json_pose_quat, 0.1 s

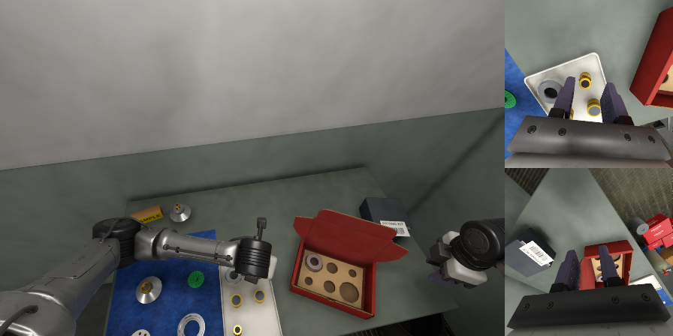R 634 -188 183, 0 0 -100, -96 -30 0, 30. L 416 175 77, 24 8 -97, 30 -95 0, 41. Base. Camera 222 48 768, 52 40 -76, 61 -79 0
{"right": {"position": [0.634, -0.188, 0.183], "rotation": [0.001, -0.805, 0.593, 0.001], "gripper": 0.030}, "left": {"position": [0.416, 0.175, 0.077], "rotation": [0.020, -0.980, -0.151, -0.127], "gripper": 0.041}, "base": [0.000, 0.000, 0.000]}

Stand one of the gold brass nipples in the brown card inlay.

{"right": {"position": [0.635, -0.188, 0.184]}, "left": {"position": [0.415, 0.177, 0.075]}}
